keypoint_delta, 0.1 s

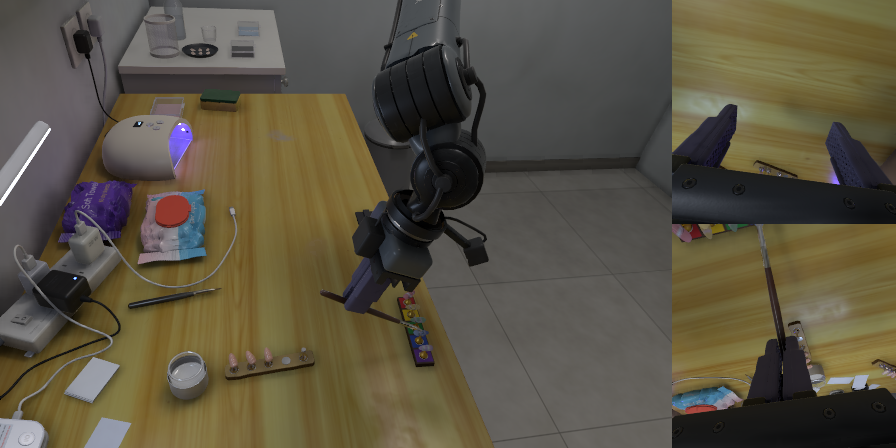R 57 434 389, -36 93 -4, 11 0 -99, 7. L 71 425 51, -12 99 -2, 16 0 -99, 94. Base. Camera 540, 4 63 78, 100 -7 0

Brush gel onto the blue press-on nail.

R502502500500500505501500496 L500500500 B500500500
